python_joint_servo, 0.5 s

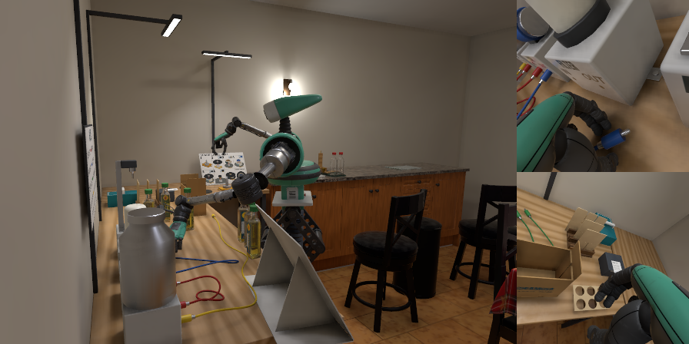R joints 104 90 -77 116 -97 80 -151, 435 -384 353, 0 0 -100, 100 -4 0, 32, tips 14 23 124, 24 70 125, 6 70 126, -10 40 66, -22 39 59. L joints 46 64 -64 95 34 -93 121, 448 446 15, 3 3 -100, -5 -100 -3, 31, tips 15 -24 124, 24 -70 125, 6 -70 125, -10 -40 66, -22 -40 60. Torso joints 332. Base. Camera -40 1687 547, 11 -98 -15, -99 -11 1
right.servo_j([1.823, 1.564, -1.343, 2.023, -1.689, 1.393, -2.638])
right.gripper.move(0.032)
right.move_thumb(0.014, 0.023, 0.124)
right.move_index(0.024, 0.070, 0.125)
right.move_middle(0.006, 0.070, 0.126)
right.move_ring(-0.010, 0.040, 0.066)
right.move_little(-0.022, 0.039, 0.059)
left.servo_j([0.801, 1.109, -1.125, 1.664, 0.597, -1.627, 2.117])
left.gripper.move(0.031)
left.move_thumb(0.015, -0.024, 0.124)
left.move_index(0.024, -0.070, 0.125)
left.move_middle(0.006, -0.070, 0.125)
left.move_ring(-0.010, -0.040, 0.066)
left.move_little(-0.022, -0.040, 0.060)
torso.move(0.332)
base.move(0.000, 0.000, 0.000)

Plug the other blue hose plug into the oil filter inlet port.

right.servo_j([1.824, 1.562, -1.342, 2.022, -1.689, 1.394, -2.637])
right.move_thumb(0.015, 0.023, 0.124)
right.move_little(-0.021, 0.040, 0.058)
left.servo_j([0.805, 1.099, -1.125, 1.656, 0.596, -1.644, 2.123])
left.gripper.move(0.018)
left.move_thumb(0.015, -0.032, 0.124)
left.move_index(0.024, -0.062, 0.125)
left.move_middle(0.006, -0.063, 0.125)
left.move_little(-0.021, -0.040, 0.060)
